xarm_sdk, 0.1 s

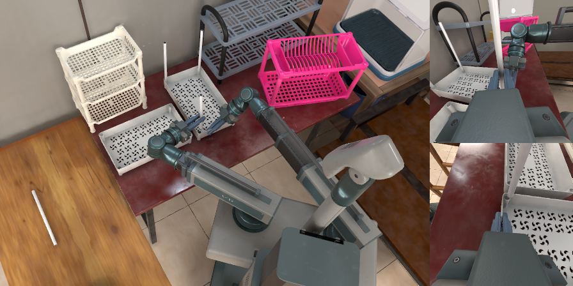R 392 414 794, -45 54 -71, 73 68 6, 2. L 364 453 921, 85 -49 -18, -50 -87 0, 10. Camera -520 301 2214, 52 5 -85, 23 -97 9
right.set_servo_cartesian([391.9, 413.8, 793.6, 175.3, -44.4, 136.2])
right.set_gripper_position(25)
left.set_servo_cartesian([363.7, 453.3, 920.8, 179.6, -79.8, -29.5])
left.set_gripper_position(104)

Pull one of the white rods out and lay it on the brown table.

right.set_servo_cartesian([391.8, 413.5, 793.1, 175.5, -44.4, 136.1])
right.set_gripper_position(2)
left.set_servo_cartesian([363.4, 453.0, 932.4, 180.2, -82.5, -30.1])
left.set_gripper_position(0)
